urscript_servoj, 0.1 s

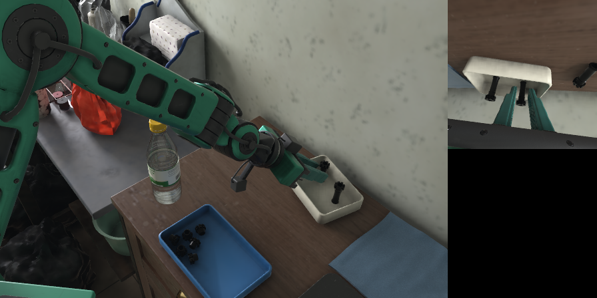R joints -67 35 -16 110 11 -8 23, 776 488 42, 64 38 -66, -51 86 0, 25. Camera 636 -154 720, -7 71 -70, 99 10 0
servoj([-1.1629, 0.6030, -0.2831, 1.9164, 0.1910, -0.1444, 0.4080])
rq_move(205)

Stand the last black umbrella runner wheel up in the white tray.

servoj([-1.1838, 0.5467, -0.2785, 1.9490, 0.2104, -0.1073, 0.4033])
